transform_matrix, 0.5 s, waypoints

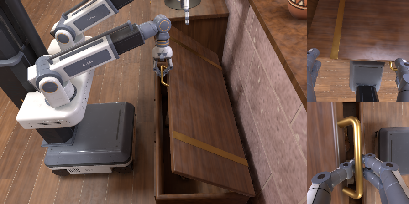R 522 -60 731, -8 -25 -96, -100 -1 8, 0, tips 0 -5 143, 12 2 146, -12 -1 144. L 653 155 918, 0 0 -100, 0 -100 0, 126, tips 0 75 145, 12 -74 147, -12 -74 147. Camera 561 -920 1528, -8 65 -76, 99 0 -10
right matrix: 0.026 -0.997 -0.076 0.522 -0.968 -0.006 -0.251 -0.060 0.250 0.080 -0.965 0.731; gripper: 0.000; thumb: 0.000 -0.005 0.143; index: 0.012 0.002 0.146; middle: -0.012 -0.001 0.144
left matrix: 1.000 0.000 -0.002 0.653 0.000 -1.000 -0.001 0.155 -0.002 0.001 -1.000 0.918; gripper: 0.126; thumb: 0.000 0.075 0.145; index: 0.012 -0.074 0.147; middle: -0.012 -0.074 0.147

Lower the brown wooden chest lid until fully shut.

right matrix: 0.029 -0.996 -0.087 0.454 -0.966 -0.006 -0.257 -0.061 0.256 0.092 -0.962 0.642; thumb: 0.000 0.011 0.133; index: 0.012 -0.014 0.136; middle: -0.012 -0.013 0.137
left matrix: 1.000 0.000 -0.001 0.653 0.000 -1.000 0.000 0.155 -0.001 0.000 -1.000 0.918
